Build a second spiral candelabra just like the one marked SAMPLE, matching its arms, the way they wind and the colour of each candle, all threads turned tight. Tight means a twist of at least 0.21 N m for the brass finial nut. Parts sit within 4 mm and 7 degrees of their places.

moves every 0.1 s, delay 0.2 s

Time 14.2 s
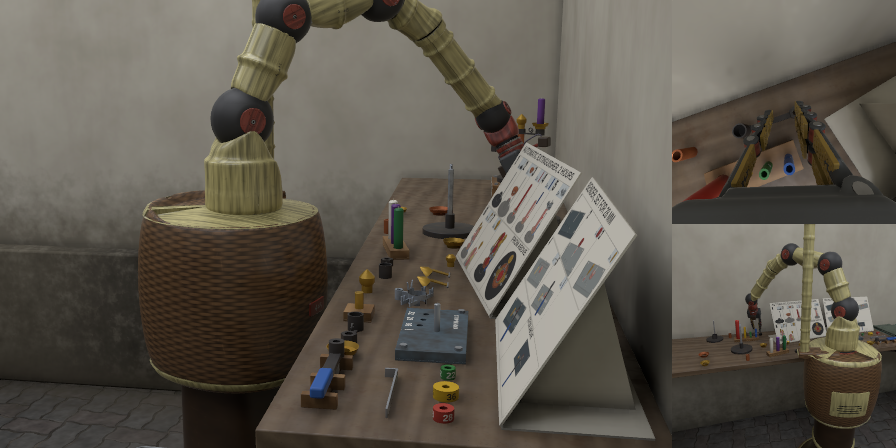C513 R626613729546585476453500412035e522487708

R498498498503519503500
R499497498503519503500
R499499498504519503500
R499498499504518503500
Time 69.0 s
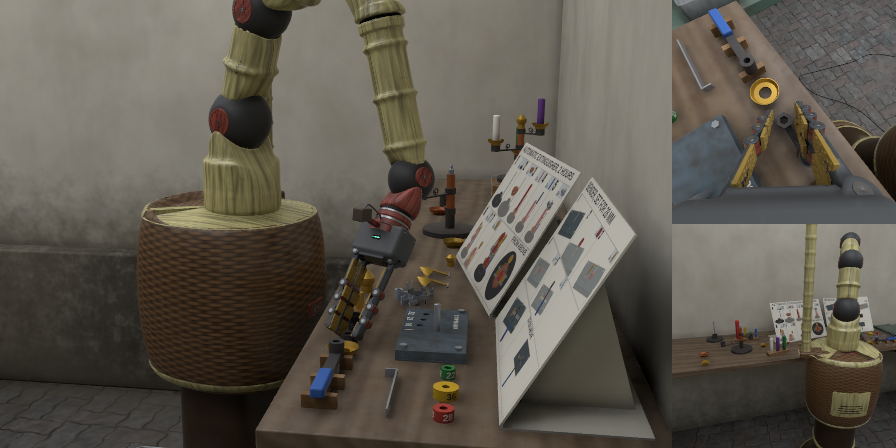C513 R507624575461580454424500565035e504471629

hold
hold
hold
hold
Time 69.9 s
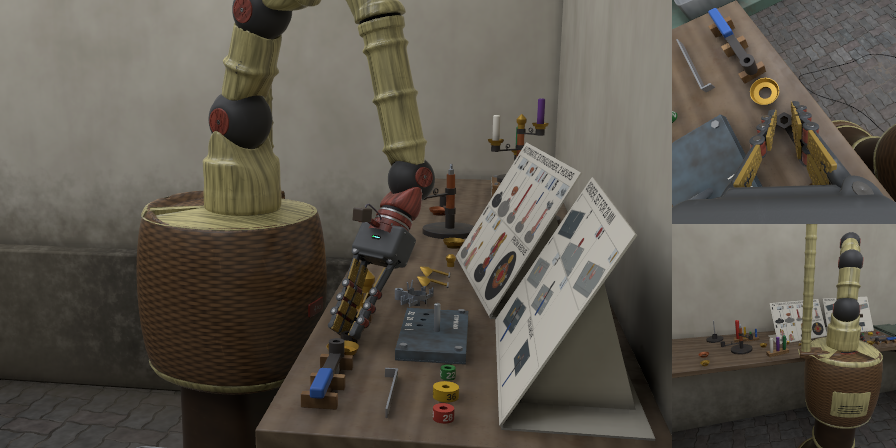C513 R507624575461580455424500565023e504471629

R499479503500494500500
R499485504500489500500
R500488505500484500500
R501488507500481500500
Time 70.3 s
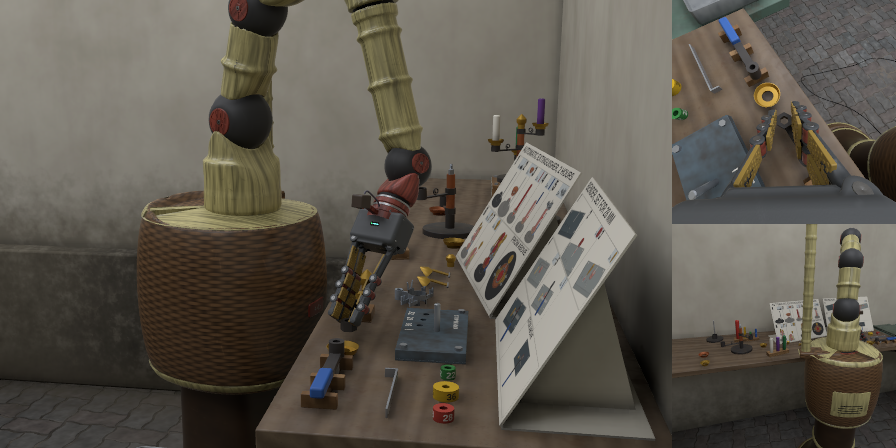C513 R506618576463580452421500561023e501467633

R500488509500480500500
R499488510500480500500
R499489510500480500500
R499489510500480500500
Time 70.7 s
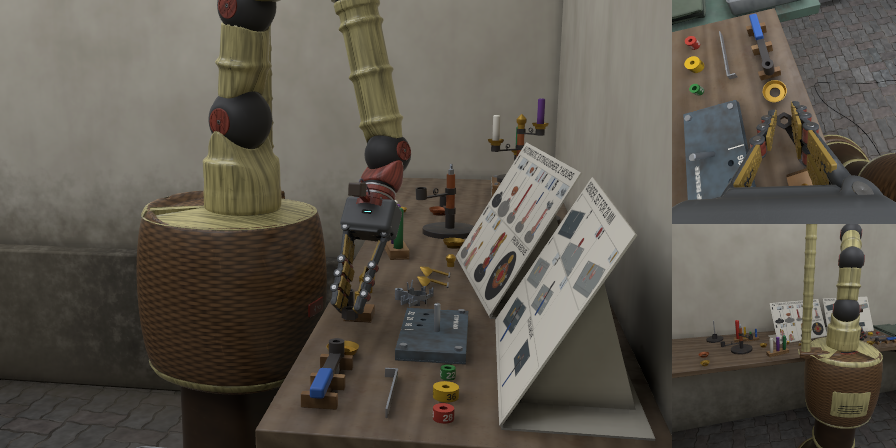C513 R507614578475580445409500541023e494462639

R500488509501480500500
R500488509501480500500
R500489510501480500500
R500489510500480499500
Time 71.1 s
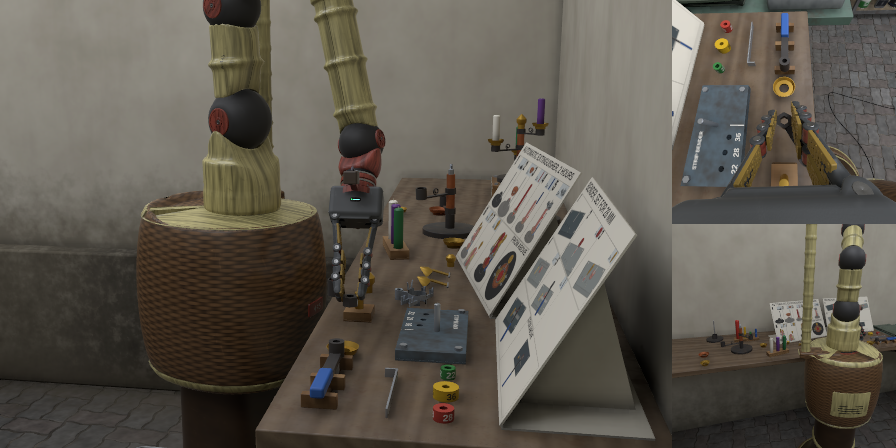C513 R507610582494580440400500509023e483458646

R500488510500480499500
R499488510500480500500
R499488510501480500500e471497520
R500489510501480500500
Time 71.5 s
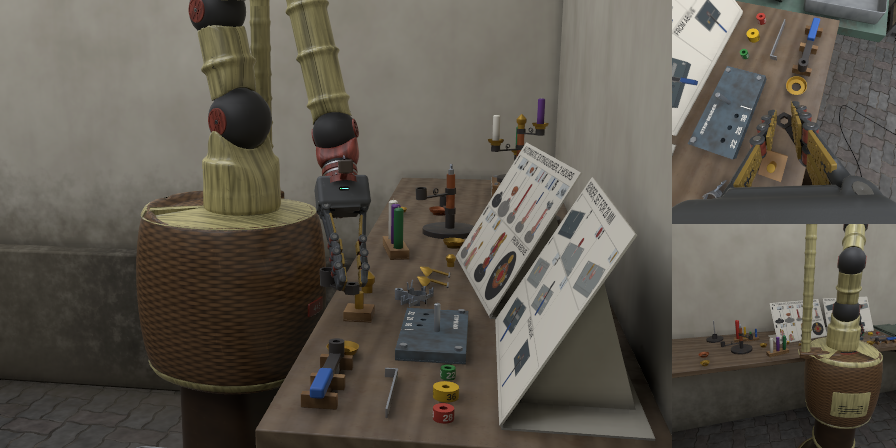C513 R508605586512580441402500480023e470455655

R501489509501481500500
R500489509500482500500
R499491507500487500500
R498494504500493500500e485509518
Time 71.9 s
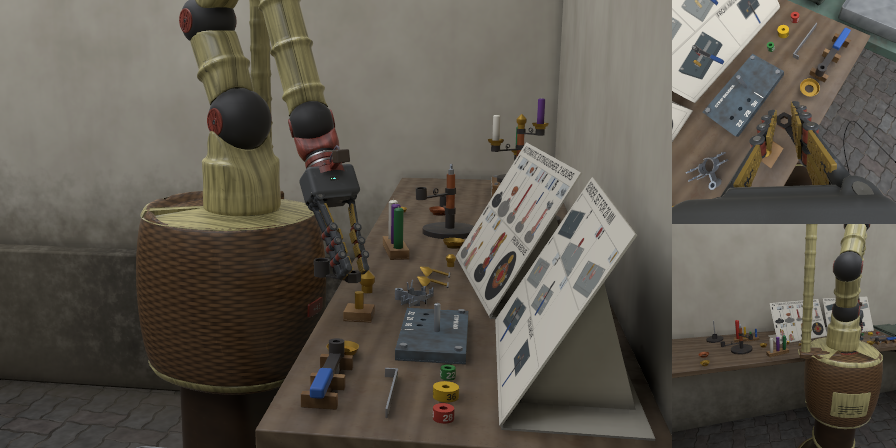C513 R508601590528580447411500454023e457455665

R499497502500496500500
R500497501500497500500
R500496502500497499500
R499496503501497500500
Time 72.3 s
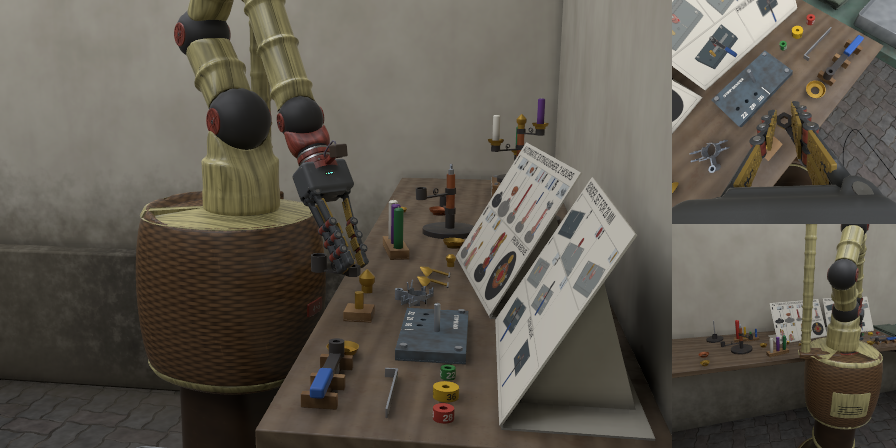C513 R508600592533580450417500444023e449460675

R497494503500497500500
R498492505500495500500
R499490508500494500500
R500488511501493499500
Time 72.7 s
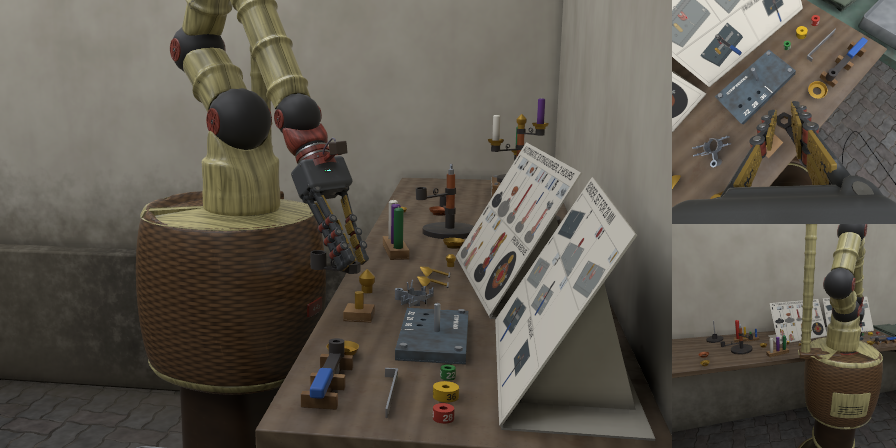C513 R508598593535580451419499441023e443466683

R500486513500492499500
R501480520500487500500e483516532
R502474528501482500500e483510536
R504471534501480500500
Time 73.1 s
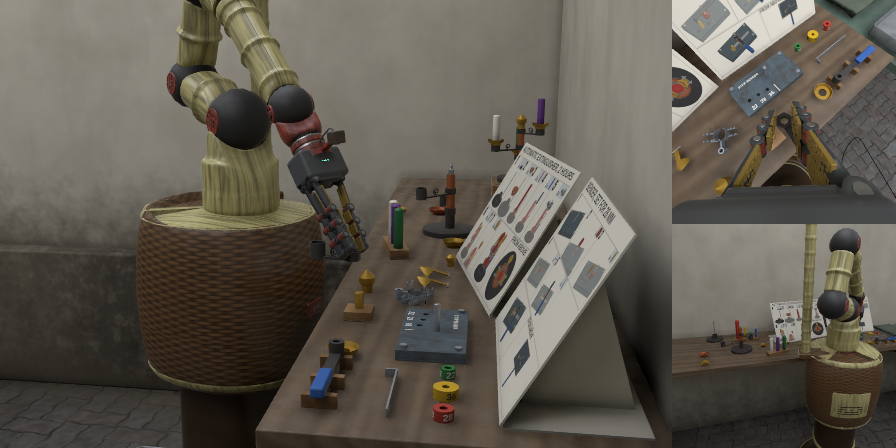C513 R508594598541580455426500433023e433480699

R505474537501479500500
R506476539501479500500
R508478539501479500500
R510481540501479500500
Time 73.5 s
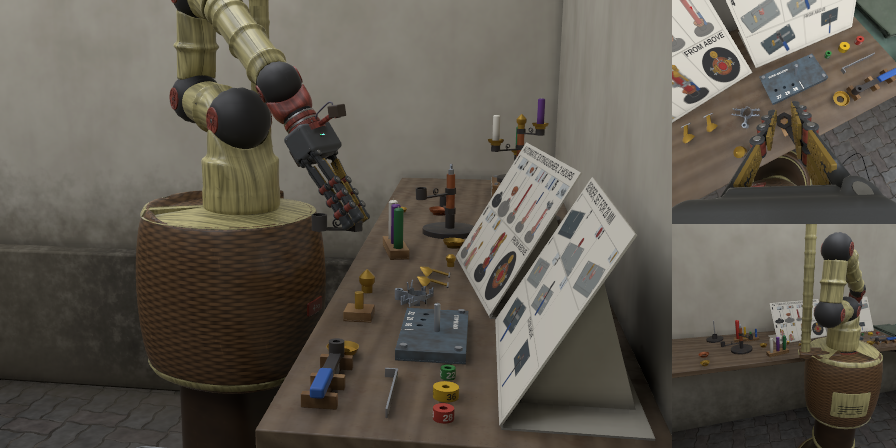C513 R509583613551580468447499415023e425485714

R511484540502479500500
R512487541502479500500
R513489541501479500500
R514493542501479499500
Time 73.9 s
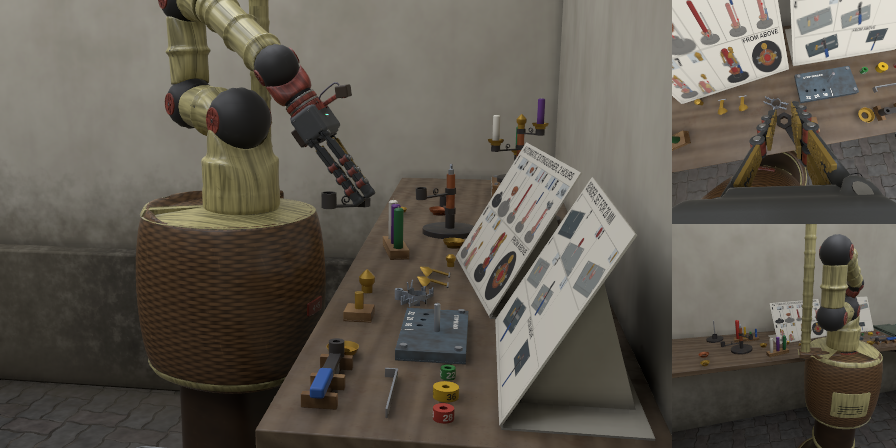C513 R513577628557580481470499405023e417487720

R515495542501479500500
R516497542501479500500
R517498541501479500500
R517500541502479499500
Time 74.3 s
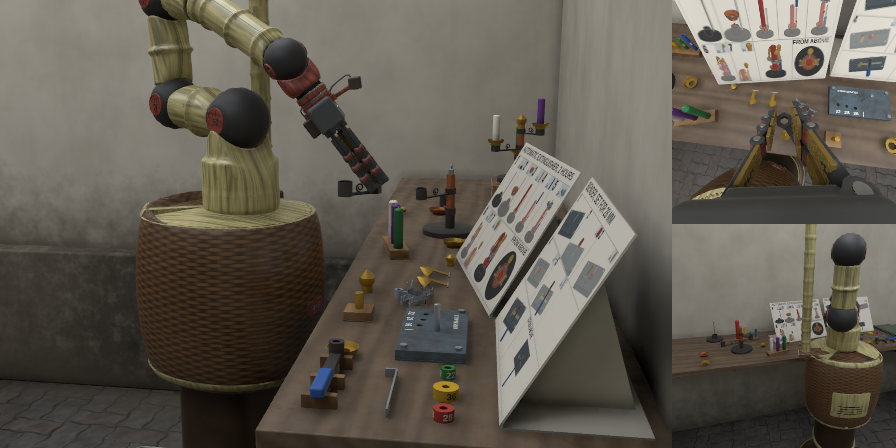C513 R519574645560580499499499400023e408487716

R518499541501479500500
R519498541501479500500
R519499541501479500500
R519499540502480499500
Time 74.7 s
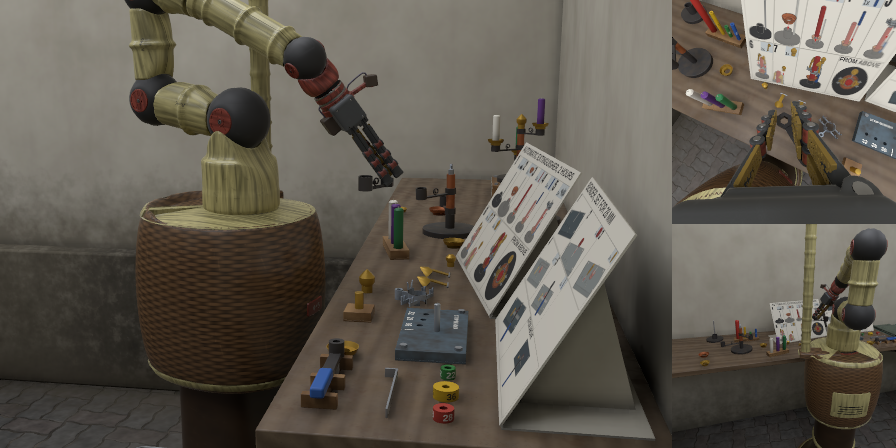C513 R526574662558580516528499404023e402484701

R519499540501480499500
R519499539501480499500
R520499539501479500500
R521499539501479500500
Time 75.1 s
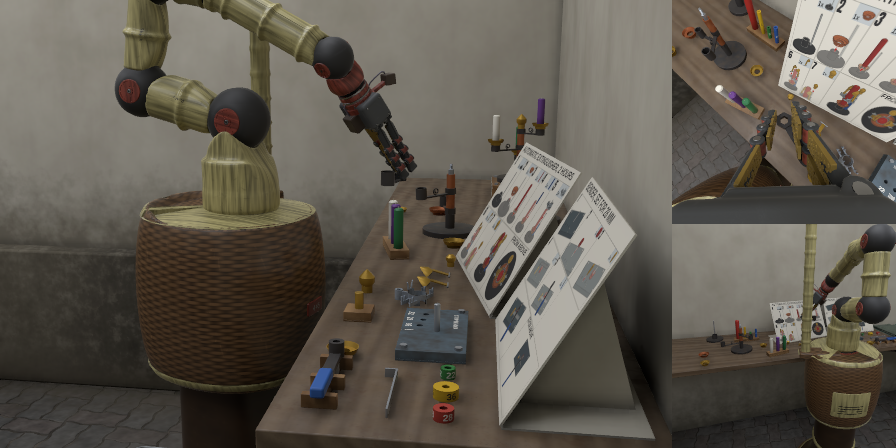C513 R535574682549580534558500418023e408479685

R521499539501480500500
R521499538501480499500
R521498538501480499500
R521498537501480499500
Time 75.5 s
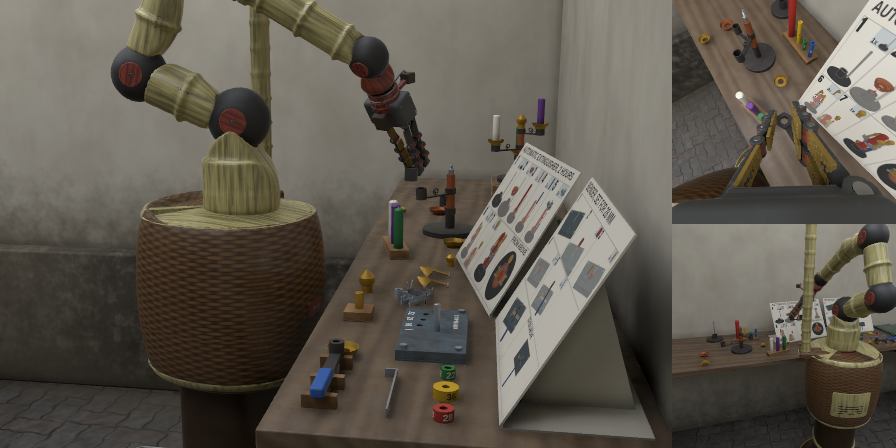C513 R544574698536581547579500438023e423474675

R522498537501480499500
R522499537501480499500
R522499538501480500500
R521499537501480500500
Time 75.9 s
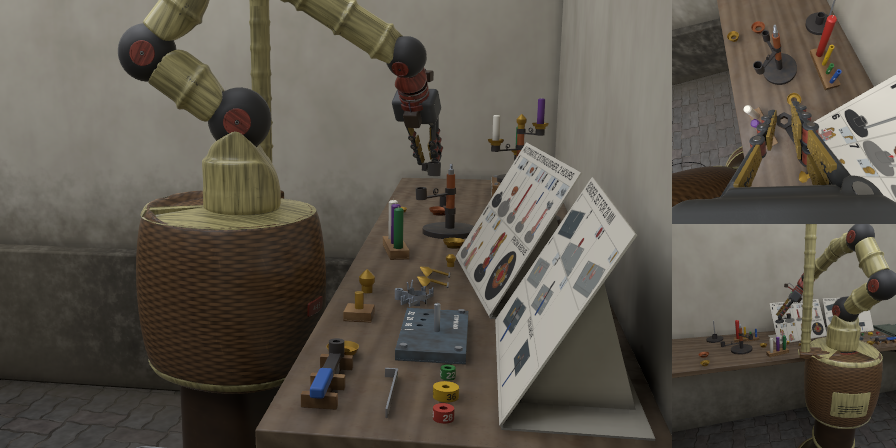C513 R552574712523580555592500461023e443472671

R521499537501480499500
R522499537501481499500
R522499537501481499500
R522499537501480500500
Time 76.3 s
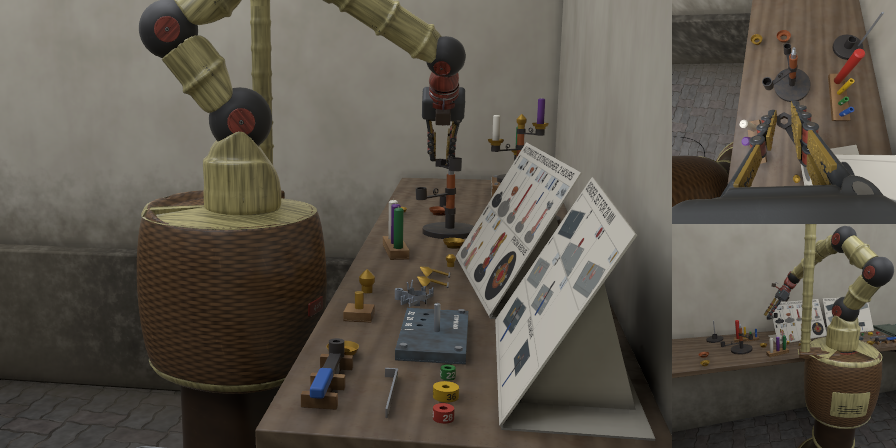C513 R562574730504580560600500493023e464472673

R522499537501480500500
R522500537501480499500
R521500537501481499500
R519500535500482499500
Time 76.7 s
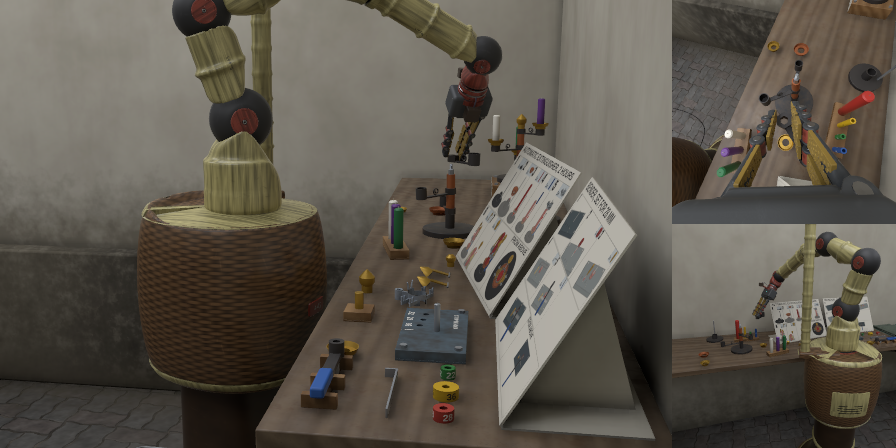C513 R572574745486580559598501522023e486476680

R516500531500484499500
R507503524501489499500
R499504516501494500500
R495502507
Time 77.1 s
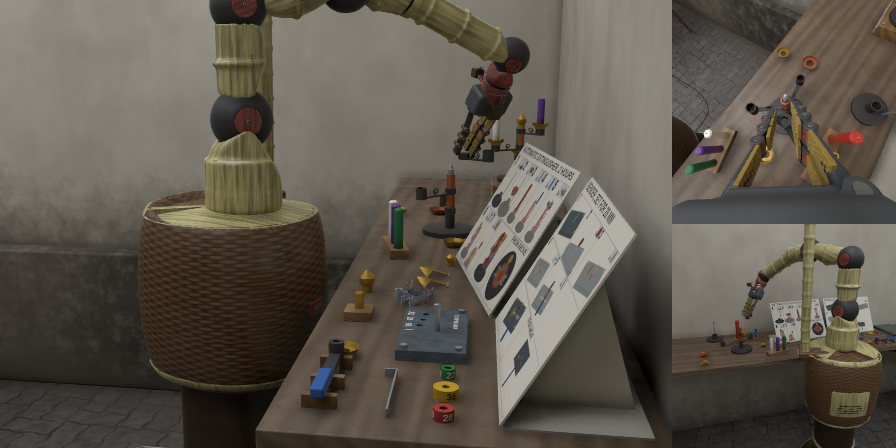C513 R579574758473580553590501544023e504482689

hold
hold
hold
hold
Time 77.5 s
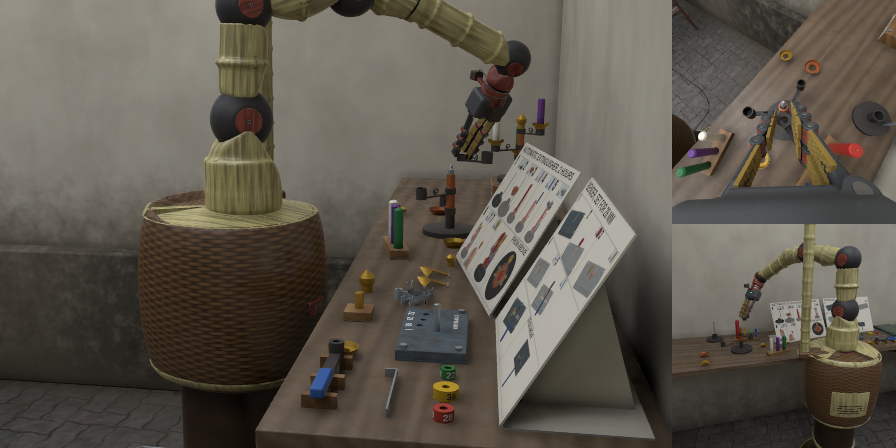C513 R579576763470580553587500548023e507484692

hold
hold
hold
hold
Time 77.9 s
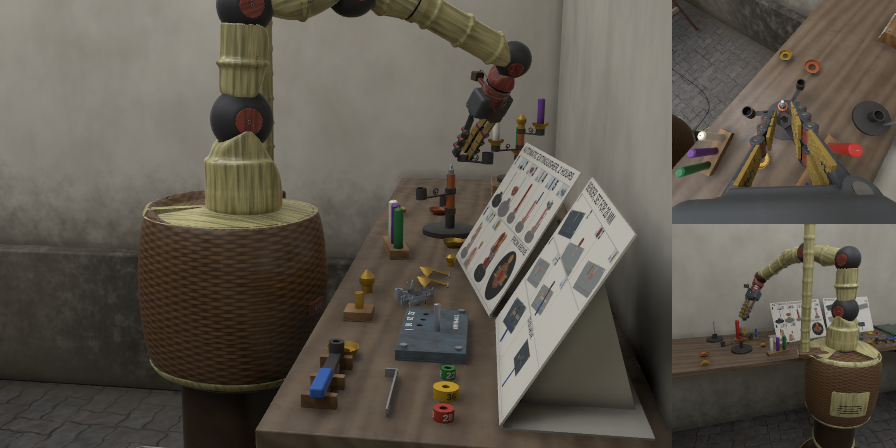C513 R579576763470580553588501548023e507485692

R498498499
R497497499
hold
R498497499500499499500
hold
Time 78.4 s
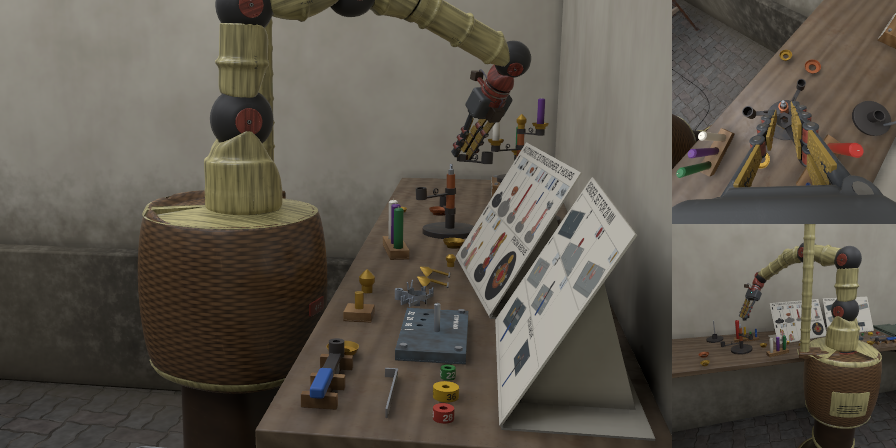C513 R579576763470580553588501548023e507484692

hold
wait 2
R497498500
R494499507
R489500515500500499500
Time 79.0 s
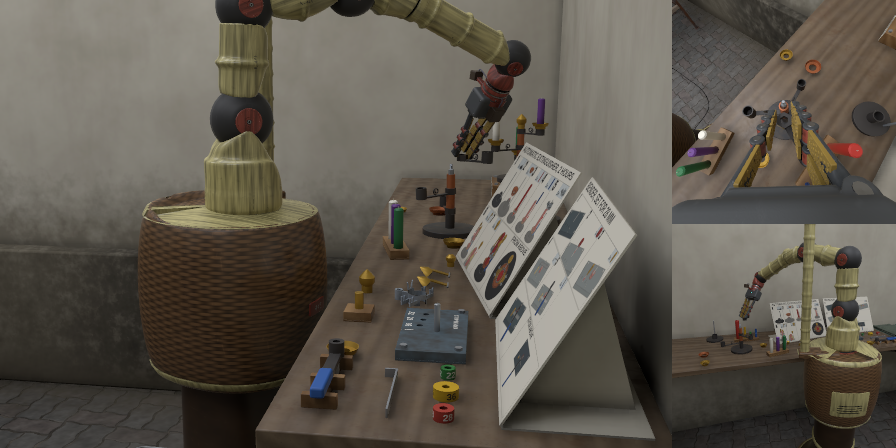C513 R579576763470580552587500549023e506484692

R487500519500500498500
R487500518
R490499513
R493500507501501499500
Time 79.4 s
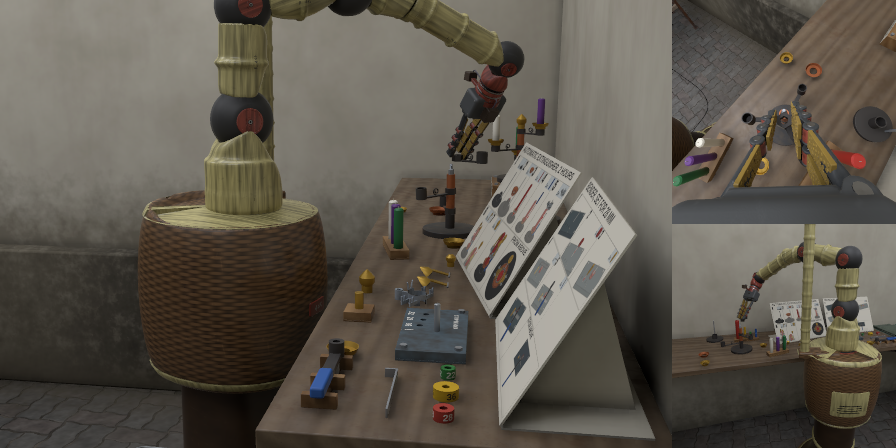C513 R576577768471580552587499549023e505484694

R497501503
R498503500
R498505499
R498508499
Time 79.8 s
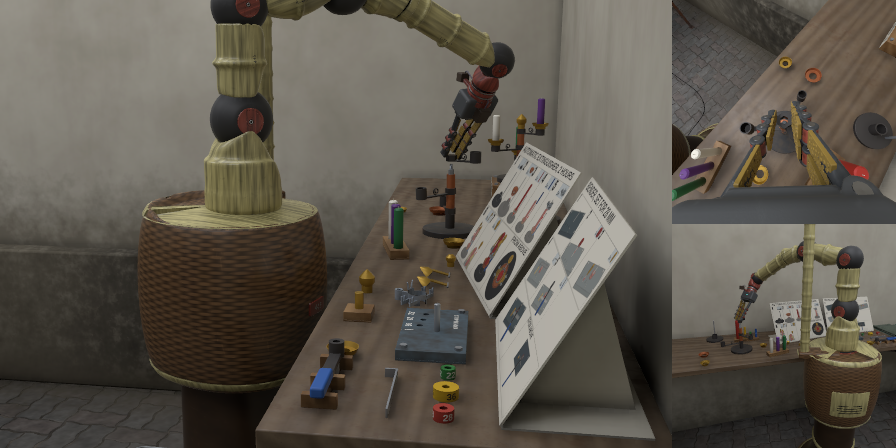C513 R573578772473580553588498548023e503483695

R499510500
R499511500
R499511499
R498510499
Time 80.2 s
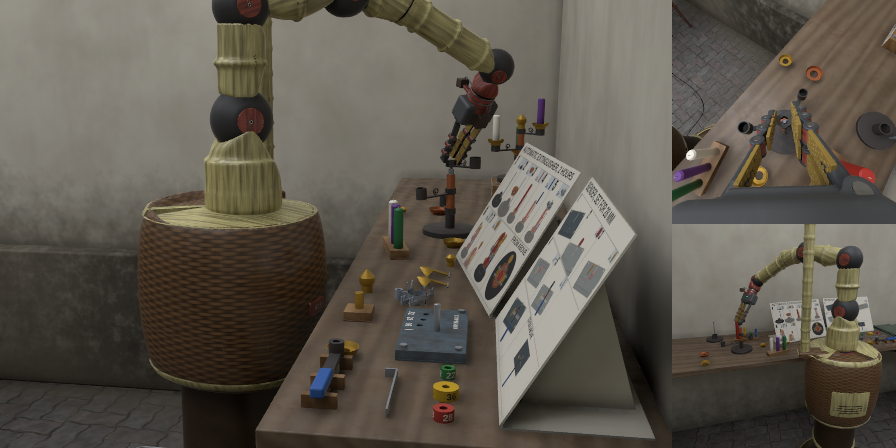C513 R573581772472580553587498548023e504485695

R498506499
Re511492506
R498499499
Re509495505
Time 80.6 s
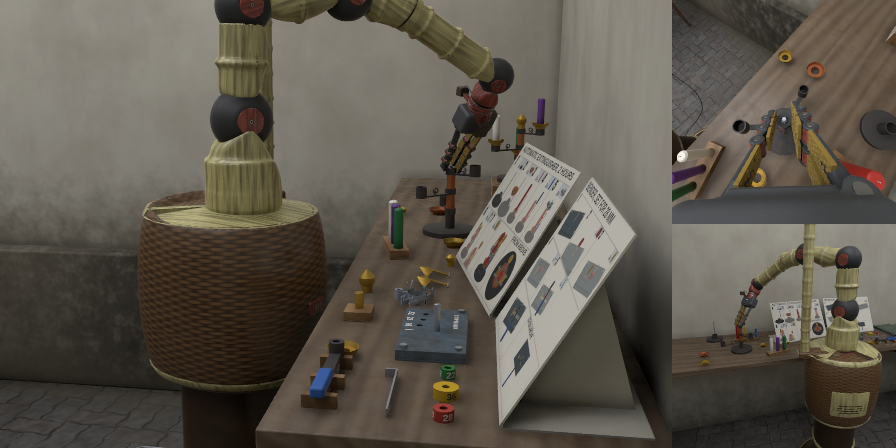C513 R573586772473580553588498548023e505487696

hold
hold
hold
R498499499500499500512
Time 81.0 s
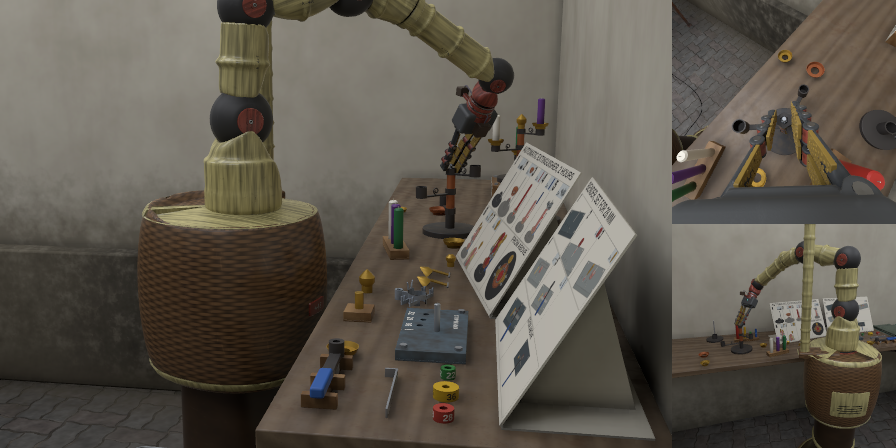C513 R573586772473580553588498548023e506484696

hold
hold
hold
R498499500
hold
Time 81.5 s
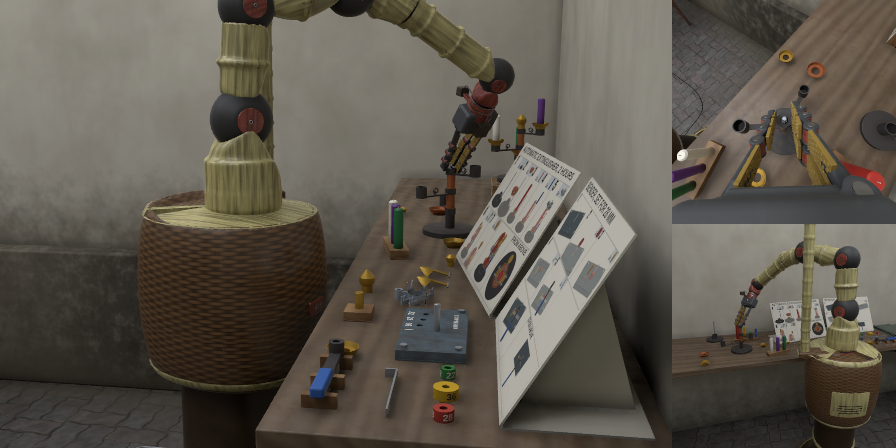C513 R573586772472580553587498549025e506484696

hold
hold
R499487499
R499475499
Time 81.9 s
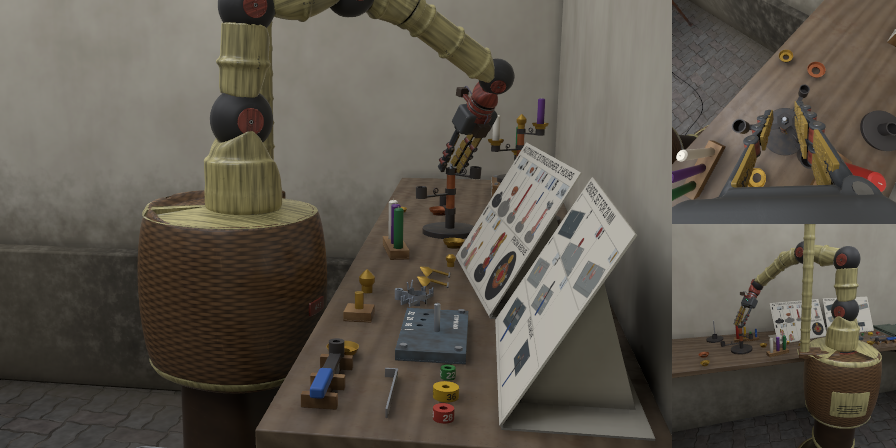C513 R573586772472580553587498549035e506484696

R497466496
R493467490499498500500
R488479479497493499500
R484493468496487497508
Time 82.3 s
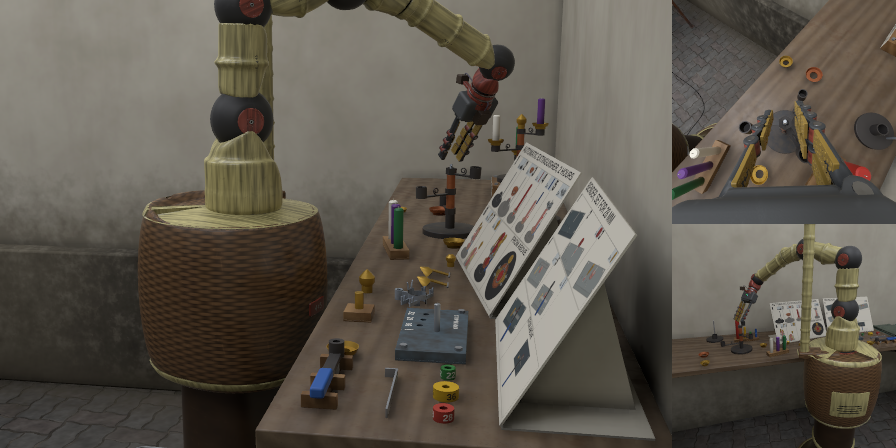C513 R573577771472580553587498549035e504481695

R480506459495484497500
R477510454494482497500
R476511451494481496500
R475512451494481495500
